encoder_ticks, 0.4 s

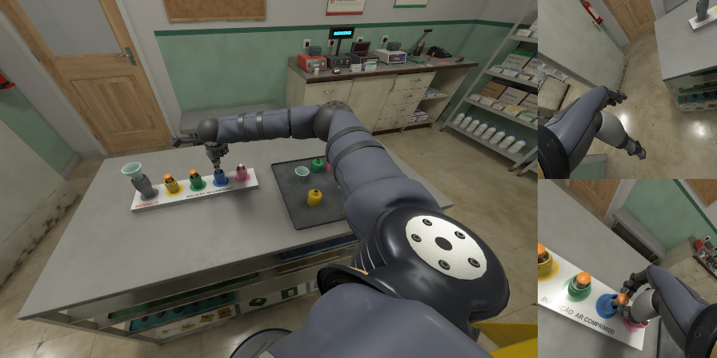R joints 90 43 -98 89 53 -72 81, 654 -259 120, 0 0 -100, 90 -43 0, 19, tips 16 28 125, 24 63 126, 7 61 126, -10 41 61, -21 40 56. L joints -29 68 73 118 85 -98 7, 349 505 295, 0 0 -100, -100 0 0, 96, tips 15 12 123, 21 -106 124, 4 -106 125, -13 -107 122, -28 -104 102. Torso joints 726. Base. Head -41 45. Camera 112 -53 580, 54 -46 -70, -65 -76 0
3067,2535,929,3058,2650,1232,2965,19,16,28,125,24,63,126,7,61,126,-10,41,61,-21,40,56,1713,2825,2873,3389,3010,933,2129,96,15,12,123,21,-106,124,4,-106,125,-13,-107,122,-28,-104,102,726,0,0,2048,1586,2557

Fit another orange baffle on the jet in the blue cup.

3056,2531,927,3052,2641,1240,2969,4,15,34,123,24,61,125,6,58,124,-10,41,61,-21,40,55,1713,2825,2873,3389,3010,934,2129,96,15,12,123,21,-106,124,4,-106,125,-13,-107,122,-28,-104,102,726,0,0,2048,1586,2557
